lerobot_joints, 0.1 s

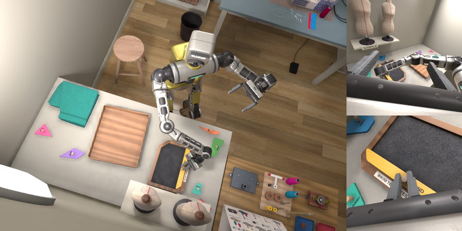R joints 73 12 -86 55 -137 104 123, 573 -213 53, 11 -63 -77, -99 -17 0, 13. L joints 69 42 -15 115 -69 71 -8, 377 96 500, 21 -96 -17, -98 -20 -6, 110. Torso joints 393. Base. Camera 702 -506 1648, -29 20 -94, 34 94 10
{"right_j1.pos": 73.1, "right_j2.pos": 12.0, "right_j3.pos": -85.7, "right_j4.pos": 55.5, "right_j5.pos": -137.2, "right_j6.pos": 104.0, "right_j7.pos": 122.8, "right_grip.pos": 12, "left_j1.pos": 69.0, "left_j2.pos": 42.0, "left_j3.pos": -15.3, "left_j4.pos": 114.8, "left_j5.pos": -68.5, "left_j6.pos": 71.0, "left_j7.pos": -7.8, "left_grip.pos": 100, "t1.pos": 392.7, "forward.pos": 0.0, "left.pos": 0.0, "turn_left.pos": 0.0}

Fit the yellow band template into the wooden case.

{"right_j1.pos": 73.2, "right_j2.pos": 12.1, "right_j3.pos": -86.4, "right_j4.pos": 55.4, "right_j5.pos": -136.6, "right_j6.pos": 103.2, "right_j7.pos": 123.0, "right_grip.pos": 0, "left_j1.pos": 69.0, "left_j2.pos": 42.0, "left_j3.pos": -15.2, "left_j4.pos": 114.8, "left_j5.pos": -68.5, "left_j6.pos": 71.0, "left_j7.pos": -7.8, "left_grip.pos": 100, "t1.pos": 392.8, "forward.pos": 0.0, "left.pos": 0.0, "turn_left.pos": 0.0}
